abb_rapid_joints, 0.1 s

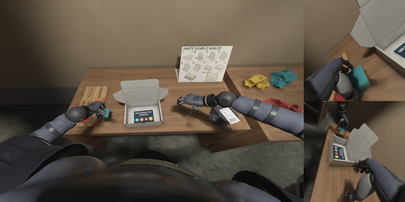R joints 63 62 -90 114 88 -31 -27, 440 -150 172, 5 13 -99, 36 92 14, 72, tips 15 3 124, 21 90 126, 4 90 126, -12 92 121, -27 93 108. L joints -33 56 3 127 20 -55 48, 370 372 112, 0 1 -100, -99 -17 0, 44, tips 15 -5 125, 14 -84 125, 6 -45 63, -10 -42 56, -22 -42 51. Torso joints 823. Base. Head 8 57. Camera 118 10 720, 53 8 -84, 14 -99 0
T_ROB_R: MoveAbsJ [62.8,62.2,-89.8,113.9,87.7,-31.1,-26.6], vmax, fine, tool0;
T_ROB_R: g_MoveTo 72.0;
T_ROB_R: Set_thumb [15.0,3.2,124.2];
T_ROB_R: Set_index [21.4,90.2,125.6];
T_ROB_R: Set_middle [3.8,90.3,125.7];
T_ROB_R: Set_ring [-12.1,91.6,121.2];
T_ROB_R: Set_little [-27.3,92.8,107.9];
T_ROB_L: MoveAbsJ [-32.8,56.3,3.2,126.6,20.0,-55.4,48.3], vmax, fine, tool0;
T_ROB_L: g_MoveTo 44.3;
T_ROB_L: Set_thumb [15.3,-5.3,124.6];
T_ROB_L: Set_index [14.3,-84.3,125.2];
T_ROB_L: Set_middle [6.3,-45.0,62.8];
T_ROB_L: Set_ring [-10.4,-42.3,56.2];
T_ROB_L: Set_little [-22.0,-41.7,51.2];
Set_torso [822.6];
Set_base [0.0,0.0,0.0];
Set_head [8.1,57.3];

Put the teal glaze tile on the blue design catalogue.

T_ROB_R: MoveAbsJ [62.8,62.2,-89.8,113.8,87.8,-31.1,-26.7], vmax, fine, tool0;
T_ROB_R: g_MoveTo 71.6;
T_ROB_R: Set_thumb [15.2,3.3,124.2];
T_ROB_R: Set_index [21.4,90.1,125.6];
T_ROB_R: Set_middle [3.9,89.6,125.3];
T_ROB_R: Set_ring [-12.1,91.7,121.2];
T_ROB_R: Set_little [-27.8,92.2,107.9];
T_ROB_L: MoveAbsJ [-22.0,49.3,-8.0,129.8,12.7,-65.5,50.0], vmax, fine, tool0;
T_ROB_L: g_MoveTo 29.1;
T_ROB_L: Set_thumb [16.0,-28.6,122.7];
T_ROB_L: Set_index [16.9,-63.6,122.7];
T_ROB_L: Set_middle [6.3,-45.0,62.7];
T_ROB_L: Set_ring [-10.6,-42.5,55.8];
T_ROB_L: Set_little [-21.6,-41.8,51.3];
